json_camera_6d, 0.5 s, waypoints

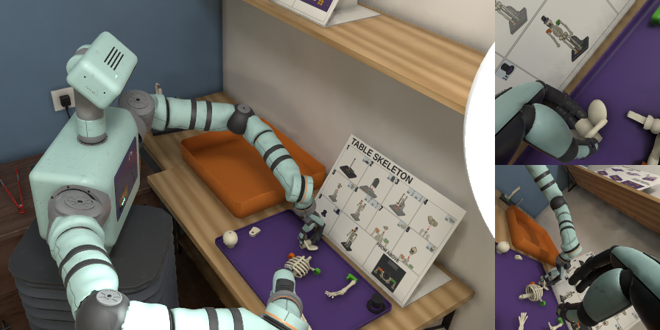R 71 261 1060, 6 42 90, 15 -90 41, 25, tips 12 21 105, 18 58 105, 3 58 105. L 175 223 1493, -29 86 42, -84 -1 -55, 25, tips 13 -20 104, 18 -58 105, 3 -58 105. Base. Camera 1059, 2 -82 -57
{"right": {"position": [0.071, 0.261, 1.060], "rotation": [-0.986, -0.111, 0.122, 0.152, -0.900, 0.410], "gripper": 0.025, "thumb": [0.012, 0.021, 0.105], "index": [0.018, 0.058, 0.105], "middle": [0.003, 0.058, 0.105]}, "left": {"position": [0.175, 0.223, 1.493], "rotation": [0.464, 0.512, -0.723, -0.837, -0.014, -0.547], "gripper": 0.025, "thumb": [0.013, -0.020, 0.104], "index": [0.018, -0.058, 0.105], "middle": [0.003, -0.058, 0.105]}, "base": [0.000, 0.000, 0.000]}

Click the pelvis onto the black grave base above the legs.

{"right": {"position": [0.071, 0.261, 1.060], "rotation": [-0.986, -0.111, 0.122, 0.152, -0.899, 0.410], "gripper": 0.025, "thumb": [0.012, 0.021, 0.105], "index": [0.018, 0.058, 0.105], "middle": [0.003, 0.058, 0.105]}, "left": {"position": [0.177, 0.120, 1.422], "rotation": [0.464, 0.512, -0.723, -0.837, -0.014, -0.547], "gripper": 0.010, "thumb": [0.014, -0.033, 0.101], "index": [0.018, -0.049, 0.103], "middle": [0.003, -0.052, 0.103]}, "base": [0.000, 0.000, 0.000]}
